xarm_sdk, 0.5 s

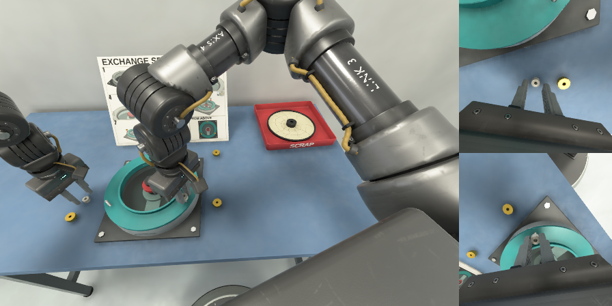R 400 -19 86, 0 0 -100, -61 79 0, 16. L 547 254 31, 0 0 -100, -67 75 0, 29. Base. Camera 123 -30 527, 62 -26 -74, -39 -92 0
right.set_servo_cartesian([399.8, -18.6, 86.4, 179.8, 0.2, -142.3])
right.set_gripper_position(127)
left.set_servo_cartesian([547.3, 254.0, 30.5, 179.9, 0.1, -138.2])
left.set_gripper_position(221)
base.move(0.0, 0.0, 0.0)

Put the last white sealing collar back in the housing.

right.set_servo_cartesian([400.1, -18.4, 68.0, 179.8, 0.2, -142.3])
right.set_gripper_position(0)
left.set_servo_cartesian([547.4, 254.0, 14.9, 179.9, 0.1, -138.2])
